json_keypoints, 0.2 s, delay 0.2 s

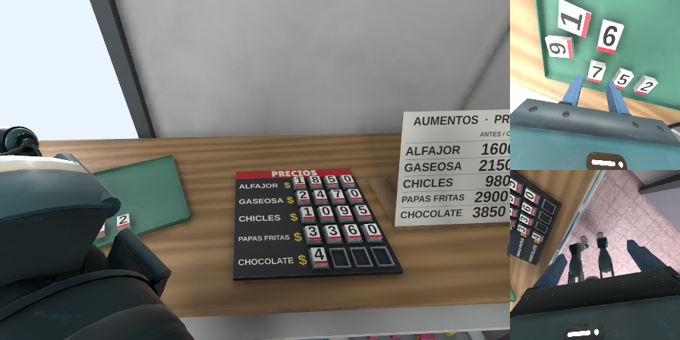R 396 -129 273, 0 0 -100, 0 -100 0, 110. L 80 603 52, -7 -18 -98, 92 -38 0, 42. Base. Head 40 40. Camera 94 55 511, 59 49 -64, 64 -77 0
{"right": {"points": [396.3, -129.2, 393.4, 396.3, -64.1, 273.4, 396.1, -194.1, 273.3]}, "left": {"points": [88.4, 625.6, 169.3, 108.1, 591.6, 51.8, 51.0, 615.2, 51.7]}, "base": [0.0, 0.0, 0.000], "head": [0.699, 0.700]}

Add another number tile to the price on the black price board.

{"right": {"points": [396.3, -129.1, 393.4, 396.3, -63.9, 273.5, 396.1, -193.9, 273.3]}, "left": {"points": [89.2, 625.2, 146.8, 109.2, 591.3, 29.3, 52.1, 614.8, 29.0]}}
